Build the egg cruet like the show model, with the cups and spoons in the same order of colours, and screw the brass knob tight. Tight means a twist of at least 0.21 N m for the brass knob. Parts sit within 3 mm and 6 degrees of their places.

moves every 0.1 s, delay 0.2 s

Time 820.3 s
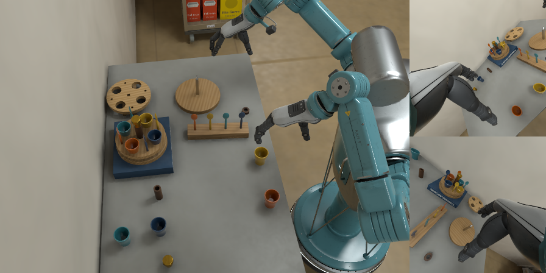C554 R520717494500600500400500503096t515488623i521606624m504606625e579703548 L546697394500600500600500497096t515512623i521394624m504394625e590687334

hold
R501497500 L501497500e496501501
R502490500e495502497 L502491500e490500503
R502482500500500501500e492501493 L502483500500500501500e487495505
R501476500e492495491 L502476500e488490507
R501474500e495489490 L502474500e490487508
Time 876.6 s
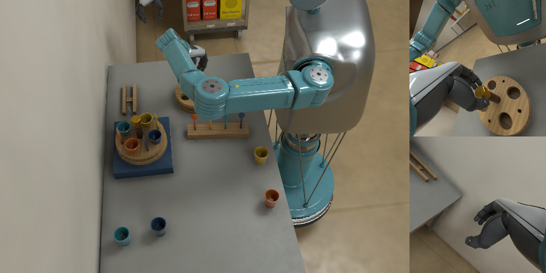C554 R444755588500600500402500481044t515517625i521576626m505576625e535718615 L490754510499600499452498412036t516479624i522428625m504428625e504698424

L500499501501462500500
L500500500501466500500
L501500500501468500500
L501500499500469499500e507477508
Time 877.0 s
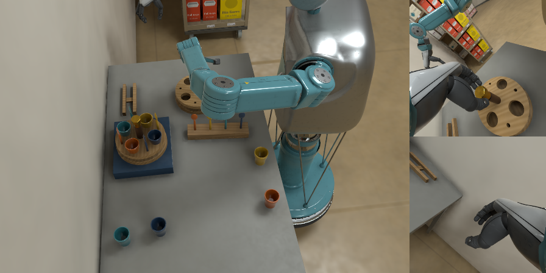C554 R444754588500600500402500481044t515517625i521576626m505576625e535718615 L490754510500600499513499401037t515479624i522427625m504427625e510682420

L501500500500470499500e500497504
L500500500500469500500e493516499
L499499501500461501500e490516508
L498499500500451501500
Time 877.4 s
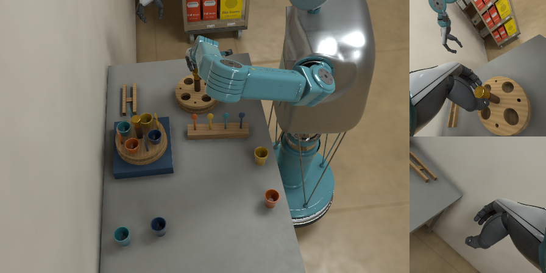C554 R444755588500600500402500481044t515517625i521576626m505576625e535718615 L491754510501600499554499416037t515479624i522427625m504427625e511678422

L499499501500446501500
L500500501500444500500e493492551
L500500500500444500500
L499500500499445500500
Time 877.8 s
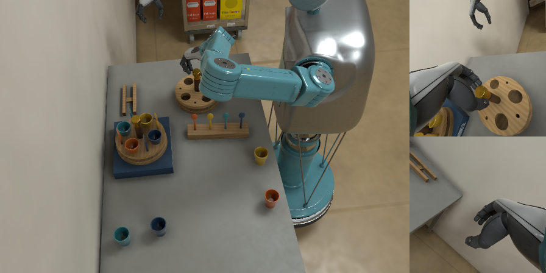C554 R444755588500600500402500481044t515517625i521576626m505576625e535718615 L490754510501600500595499470037t515479624i522427625m504427625e507679436

L500501500499445500500e499503549
L501500500499447500500
L502500500499464500500
hold
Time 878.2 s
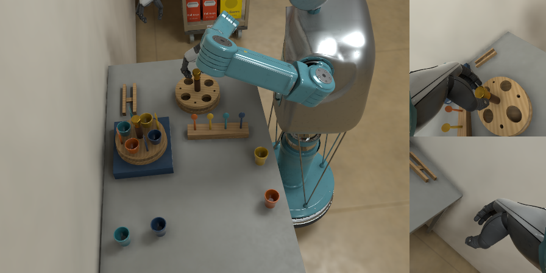C554 R444755588501600500402501481044t515517625i521576626m505576625e535718615 L490754510500600501588500547037t515479624i522427625m504427625e506680455

hold
L500500500500500500500
hold
hold
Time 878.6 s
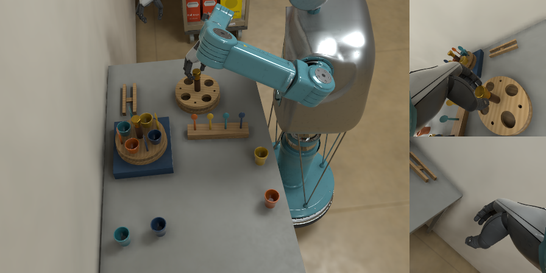C554 R444755588500600500402500481044t515517625i521576626m505576625e535718615 L490754510500600500576500565037t515479624i522427625m504427625e506681458

Lt500495500i499504500m500505500
Lt500490500i499510500m500510500
Lt500498500i500501500m500501500
Lt500494499i500503499m500501499
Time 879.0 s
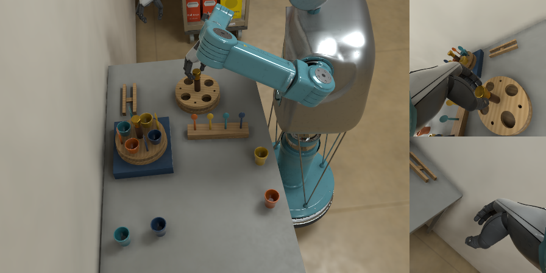C554 R444755588500600500402500481044t515517625i521576626m505576625e535718615 L490754510500600500576500565028t515475624i521431625m504432625e506681458

Lt501488497i500506498m500502498
Lt501485496i500509498m500504498
L499501500500503500500
L499501499500511500500t501486496i499509498m500504499
L499502499500523500500e500494483
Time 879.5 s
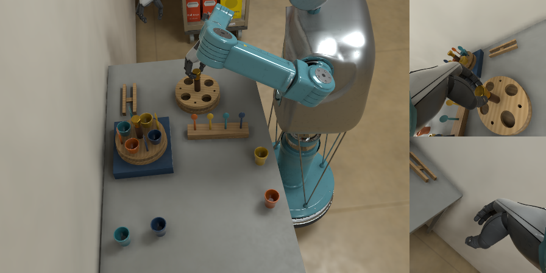C554 R444755588500600500402500481044t515517625i521576626m505576625e535718615 L490754510500600500577500564024t515472624i521433625m504433624e506681458

L498502499500538500500
L499502499500549500500
L499502499500554500500e502497452
L499502500500555500500
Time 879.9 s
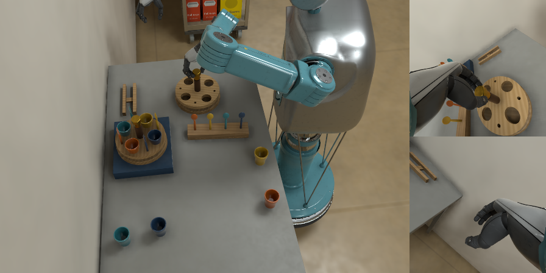C554 R444754588500600500402500481044t515517625i521576626m505576625e535718615 L490754510500600500598500521024t515473624i521433625m504434624e506679447

L499502500500554500500
L499502500500553500500e507508455
L499502500500550500500
L500502500500546499500e508500475
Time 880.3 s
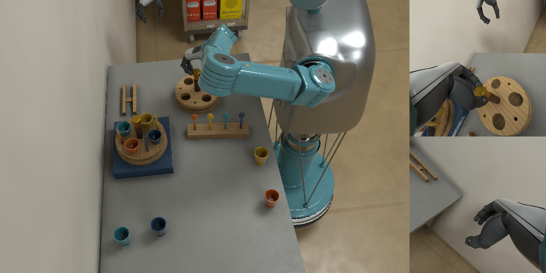C554 R444754588500600500402500481044t515517625i521576626m505576625e535718615 L490754510500600499585500447024t516473624i521433625m504435624e508680428

L499502500501540499500
L499502500501536500500
L499502500501534500500e498510496
L499502501501534500500
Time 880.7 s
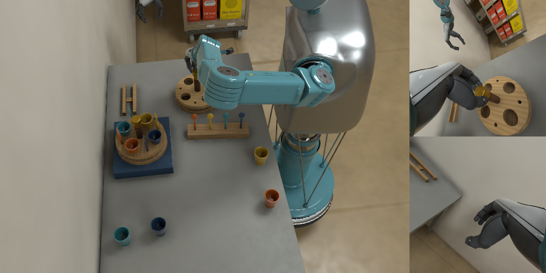C554 R444754588500600500402500481044t515517625i521576626m505576625e535718615 L490754509500600499540499409024t516473624i521433625m504434624e510681420

L499502501500535500500
L499502501500536500500
L499502501500541499500
L499502501500548499500e486528526
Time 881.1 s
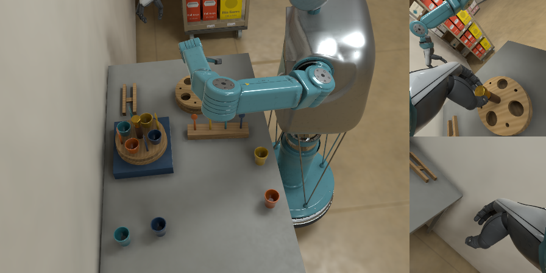C554 R444754588500600500402500481044t515517625i521576626m505576625e535718615 L490754509500600499492499400024t516473624i521433625m504435624e507692419

L499502501500553500500t498485496i500508498m500502500
L500502501500555500500
L500502501500555499500e490512551
L500502501500555499500
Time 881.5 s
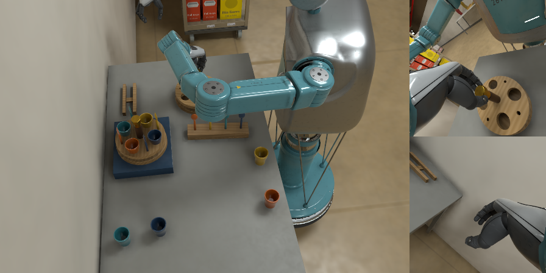C554 R444754588500600500402500481044t515517625i521576626m505576625e535718615 L490754509499600500428499430024t516472624i521433625m504434625e502702432

L500502501500555500500e498502555
L500502501500554500500
L501502501499539500500
L501502501499518500500
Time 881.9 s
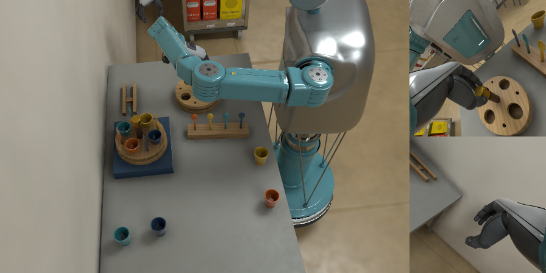C554 R444754588500600500402500481044t515517625i521576626m505576625e535718615 L490754509500600501400500501024t515472624i521432625m504434625e501703454

hold
hold
hold
L501501501t500491498i500506499m500502499
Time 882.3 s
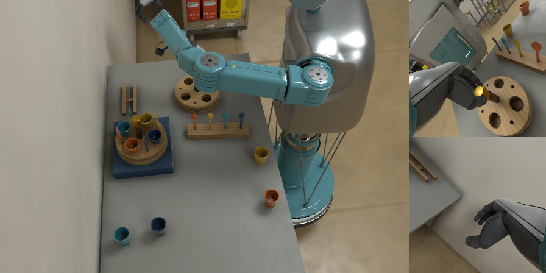C554 R444755588500600500402500481044t515517625i521576626m505576625e535718615 L490754509500600500401500516024t515472624i521433625m504434625e501704458

L501500501500499500500t500498500i500501500m500501500
L501500501500497500500t500501500i500499500m500499500
L500500501500492500500t500501500i500498500m500498500
L500500501500475500500t500501500i500498500m500497500e499498477
L500500500500457500500t500502500i500498500m500497500
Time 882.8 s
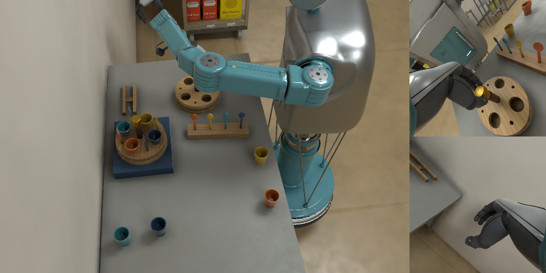C554 R444755588500600500402500481044t515517625i521576626m505576625e535718615 L490754510500600500401500511028t515474624i521431625m504433625e501704457

L500500499500447500500t500503500i500497500m500497500e500498448
L500500499501445500500i500498500
L500499500501444500500t500502500m500498500e508492445
L501500500501444500500t500502500m500498500
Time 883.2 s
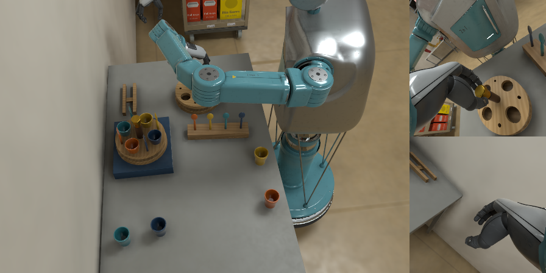C554 R444754588500600500402500481044t515517625i521576626m505576625e535718615 L490754510499600499416499445033t515477624i521428625m504429625e501703438

L500500500501446500500e514481457
L500499500501448500500e515470469
L501499500502454500500e514461482
L501499500502461500500
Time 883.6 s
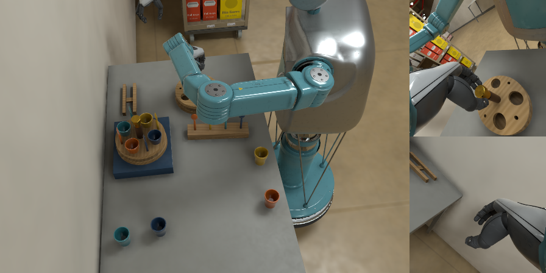C554 R444754588500600500402500481044t515517625i521576626m505576625e535718615 L490754510499600498479498402036t515478624i521428625m504427625e506694421

L500500500501466500500e513456506
L500500500500468499500e511461512
L501500500500469499500e507477508
L501500500500470499500i500499500e500498502
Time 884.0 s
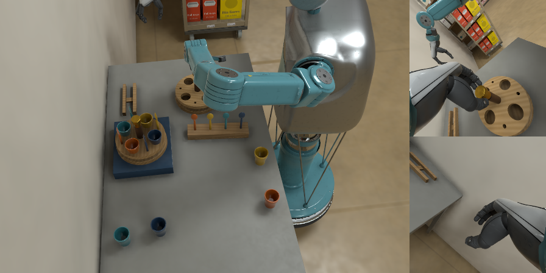C554 R444754588500600500402500481044t515517625i521576626m505576625e535718615 L490754510500600499530499405036t515478624i521428625m504427625e511677422

L500500500500469500500e494513498
L499499500500461501500e490516507
L499499501500451501500
L499499501500446501500
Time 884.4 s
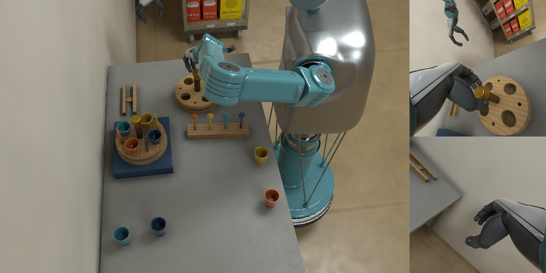C554 R444754588500600500402500481044t515517625i521576626m505576625e535718615 L490754509501600499571499429037t515479624i521427625m504427625e509680424

L499500501500444500500e493492549
L499500500500444500500
L500500500499445501500
L501501500499445500500e499503549
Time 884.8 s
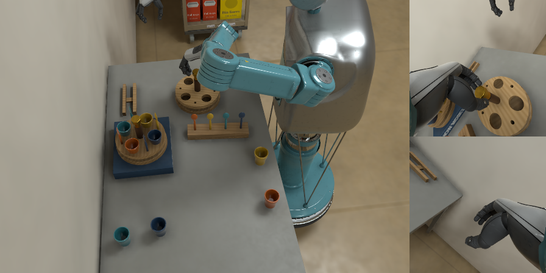C554 R444755588501600500402501481044t515517625i521576626m505576625e535718615 L490754510501600501600499500037t515479624i521427625m504427625e506678441

L501501500499447500500
L501500500499464500500
hold
hold
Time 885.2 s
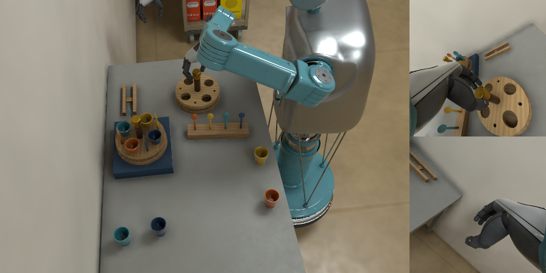C554 R444755588500600500402500481044t515517625i521576626m505576625e535718615 L490754510500600500577500563037t515479624i521427625m504427625e506681458

hold
L500500500500500500500
hold
L500500500
Lt500495500i500505500m500504500
Lt500490500i500510500m500510500
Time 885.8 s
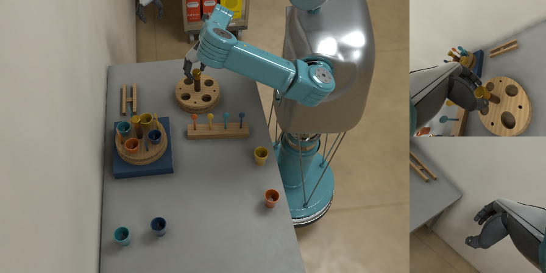C554 R444755588500600500402500481044t515517625i521576626m505576625e535718615 L490754510500600500576500565037t515479624i521427625m504427625e506681458

Lt501497500i500502500m501500500
Lt501493498i499502499m500500499
Lt501488497i499505498m500500499
Lt501486496i499507498m500503499
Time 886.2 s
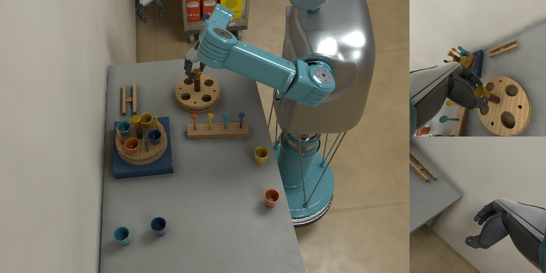C554 R444755588500600500402500481044t515517625i521576626m505576625e535718615 L490754510500600500576500565028t515474624i521432625m504431625e506681458

L500501499500503500500t501486496i500508498m500504499
L500501499500511500500i500509498
L499502499500523500500
L499502499500538500500t501487497e500493471
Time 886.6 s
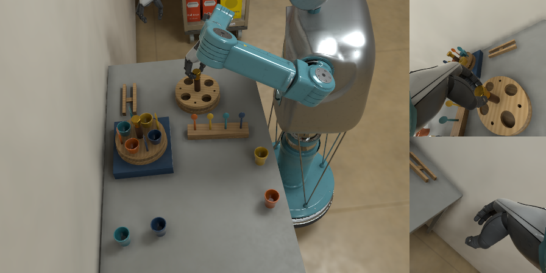C554 R444755588500600500402500481044t515517625i521576626m505576625e535718615 L490754510500600500580500560024t515472624i521433625m504433624e506681457

L499502499500549499500
L500502499500554499500e502497452
L500502499500555500500
L500502499500554500500
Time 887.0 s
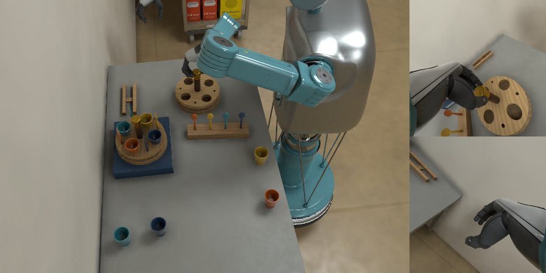C554 R444755588500600500402500481044t515517625i521576626m505576625e535718615 L490754510501600500600499501024t515473624i521433625m504434624e506678442

L500502500500553500500e507508455
L500502500501550500500
L500502500501546499500e509498475
L500502500500540499500
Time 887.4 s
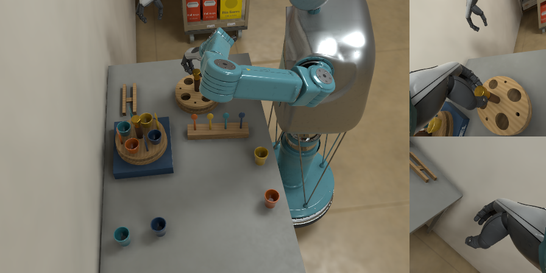C554 R444755588500600500402500481044t515517625i521576626m505576625e535718615 L490754510500600499574500433024t515473624i521433625m504434624e509681424

L499502500500535500500
L499502500501533500500e498511494
L499502500501533500500
L499502501501535500500
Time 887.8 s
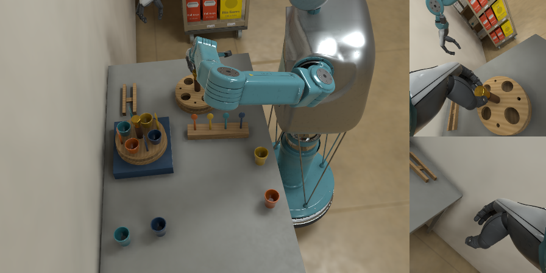C554 R444754588500600500402500481044t515517625i521576626m505576625e535718615 L490754509500600499530499405024t515472624i521433625m504434624e510681420

L500502501500536500500
L500502501500541500500
L500502501500548500500e486530524
L500502501500553499500
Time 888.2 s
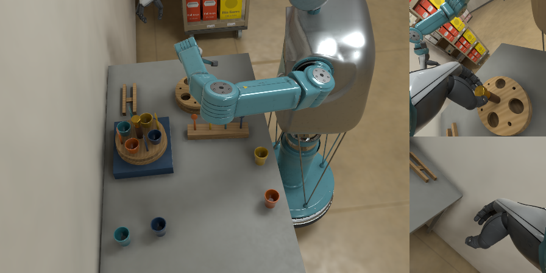C554 R444754588500600500402500481044t515517625i521576626m505576625e535718615 L490754509499600499479499402024t516473624i521433625m504434624e506695420

L500502501500554499500e487516545
L500502501500555499500
L500502501500555500500
L501502501500555500500e497503555
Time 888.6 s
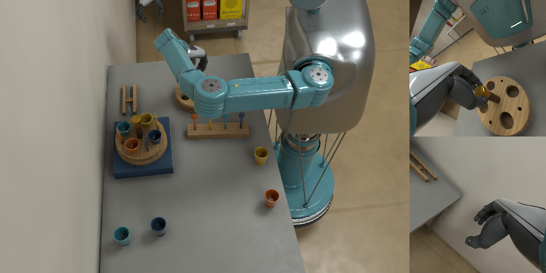C554 R444754588500600500402500481044t515517625i521576626m505576625e535718615 L490754509500600500417500444024t516472624i521433625m504434624e501703437

L501502501500554500500
L501502501499541500500
L501502501499520500500
hold
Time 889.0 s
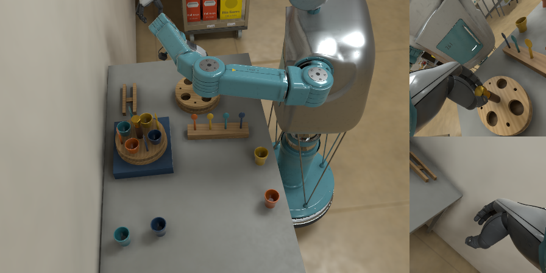C554 R444755588501600500402501481044t515517625i521576626m505576625e535718615 L490754509500600500401500511024t516472624i521433625m504434624e501704456

L501502500500501500500
Lt499486496
Lt499490498i500506499m500501500
L501501501t500497500i500502500
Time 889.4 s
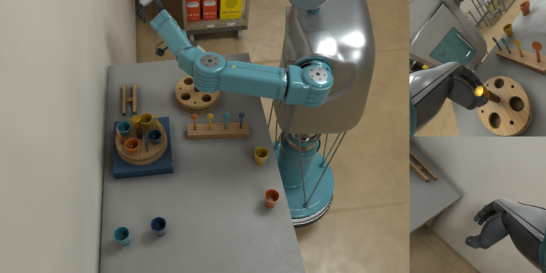C554 R444755588500600500402500481044t515517625i521576626m505576625e535718615 L490754509500600500401500516024t516472624i521433625m504434624e501704458

L501500501500499500500t501501500i500499500m500499500
L501500501500497500500t501501500i500499500m500498500
L500500500500491500500t500501500i500498500m500497500
L500501500500473500500t500502500i500497500m500497500e498498476
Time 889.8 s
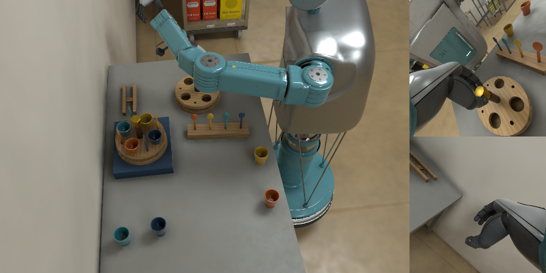C554 R444755588500600500402500481044t515517625i521576626m505576625e535718615 L490754510500600500401500514028t516475624i521432625m504433624e501704457

L500501500500455500500t500502500i500497500
L500500499500446500500t500502500i500499500e501496447
L500499499501445500500t500502500i500499500m500499500
L501499500501445500500t500502500m500498501e509491446
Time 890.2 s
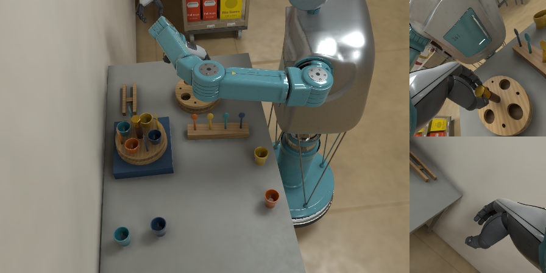C554 R444755588500600500402500481044t515517625i521576626m505576625e535718615 L490755510499600499408499461032t516477624i521429625m504430624e501703443

L500500500501445499500i500499500
L500499500501445500500e514481458
L500499500501448500500t499501500i500499500m500499500e515469470
L501499501502455500500e514460484
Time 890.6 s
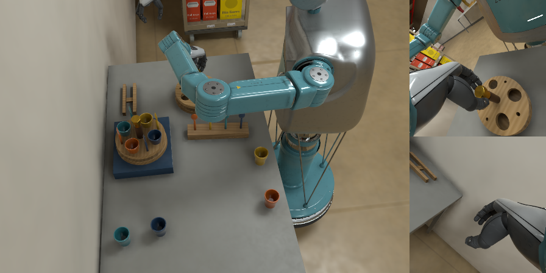C554 R444755588501600500402500481044t515517625i521576626m505576625e535718615 L490755510500600499463499407035t516478624i521428625m504428625e505698423

L500499500501462500500
L500500500501466500500
L501500500500468500500
L501500500500470499500e507477509
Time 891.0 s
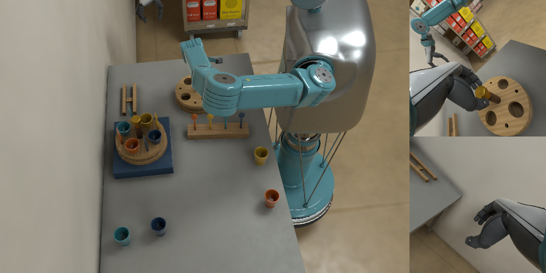C554 R444754588500600500402500481044t515517625i521576626m505576625e535718614 L490755510500600499521500402037t515479624i521427625m504427625e510681421

L501500500500470499500e499502501
L500501500500468500500e492519497
L499499500500459501500
L499499500500450501500
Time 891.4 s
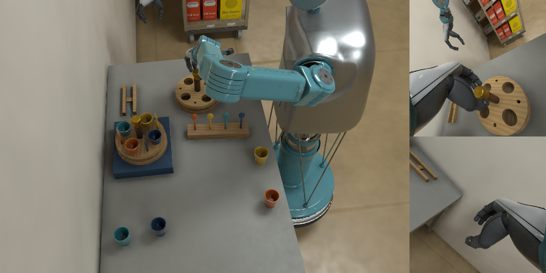C554 R444755588501600500402501481044t515517625i521576626m505576625e535718615 L490755509501600499560499420037t515479624i521427625m504427625e510679423

L499499501500446501500
L499500501500445500500
L500500500500444500500e495496552
L500500500500444500500
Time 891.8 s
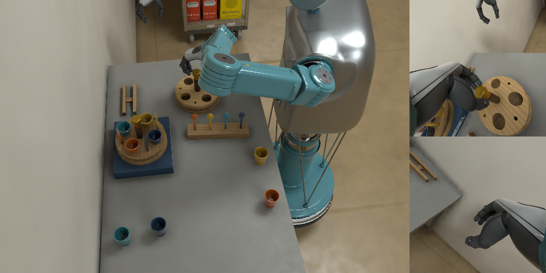C554 R444754588500600500402500481044t515517625i521576626m505576625e535718615 L490754510501600500598499482037t515479624i521427625m504427625e507679437

L500500500499445500500e500503551
L501501500499449500500
L501500500499467500500
L501500500499487500500
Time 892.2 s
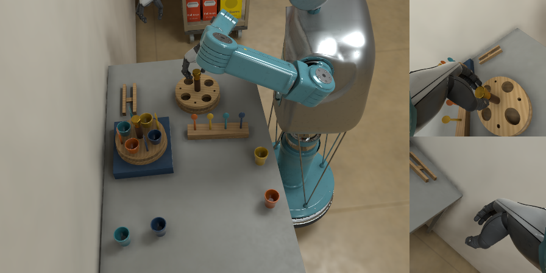C554 R444754588500600500402500481044t515517625i521576626m505576625e535718615 L490754510500600501583500556037t515479624i521427625m504427625e506680456

hold
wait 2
Lt500495500i500505500m500505500
Li500510500m500510500
Lt500495500i500507500m500506500
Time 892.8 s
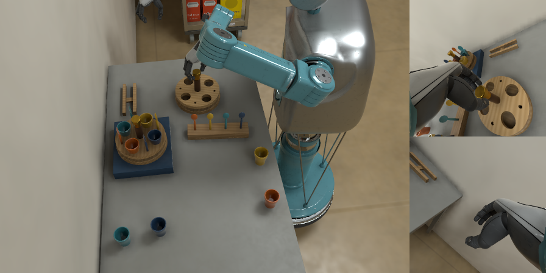C554 R444755588500600500402500481044t515517625i521576626m505576625e535718615 L490754510500600500576500565037t515479624i521427625m504428625e506681458

Lt500501500i500505500m500504500
Lt500497499i499502499m500499500
Lt501490498i499506498m500501499
Lt501484496i499509497m501503498
Lt501484496i500510497m501504499
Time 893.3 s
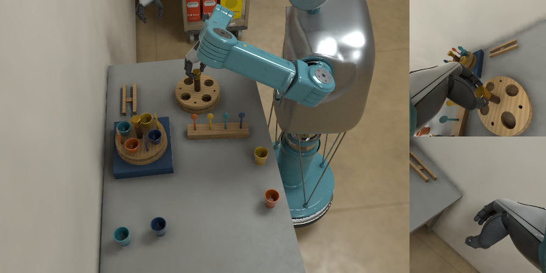C554 R444755588500600500402500481044t515517625i521576626m505576625e535718615 L490754510500600500576500565025t515474624i521434625m504435625e506681458

L500501500500504500500i500511497m500504499
L500502500500511500500
L500502500500524499500
L499502500500540499500e500493470
L500502500500550500500
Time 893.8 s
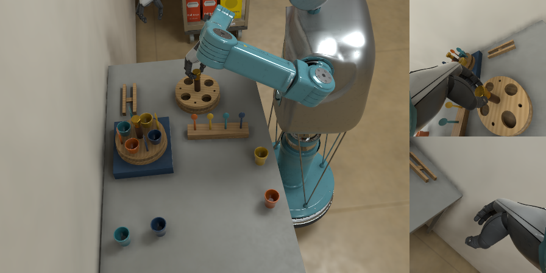C554 R444754588500600500402500481044t515517625i521576626m505576625e535718615 L490754510500600500583500556024t515474624i522434625m504435625e506680455

L500502500501554500500
L500502500501554499500e503504447
L500502500500554499500
L500502500500553500500e508506456
